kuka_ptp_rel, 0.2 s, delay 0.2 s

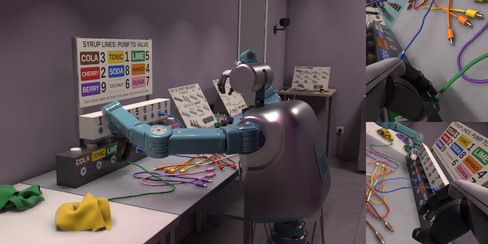R joints 104 74 -28 94 120 -105 -14, 423 -372 288, 9 17 -98, 58 79 19, 25, tips 15 27 125, 24 66 125, 6 67 125. L joints 104 41 -71 69 104 -84 -67, 641 250 62, 19 14 -97, 1 99 14, 10, tips 16 -35 124, 23 -60 126, 7 -59 125. Torso joints 152. Base. Camera -337 1628 520, 44 -88 -18, -89 -45 0

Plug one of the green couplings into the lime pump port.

R: PTP_REL {A1 0.02, A2 -0.07, A3 -0.03, A4 -0.01, A5 -0.05, A6 0.00, A7 0.03}
R: GRIP(24.5)
L: PTP_REL {A1 0.07, A2 -0.69, A3 0.01, A4 -1.43, A5 -0.09, A6 -0.17, A7 -0.74}
L: GRIP(0.0)
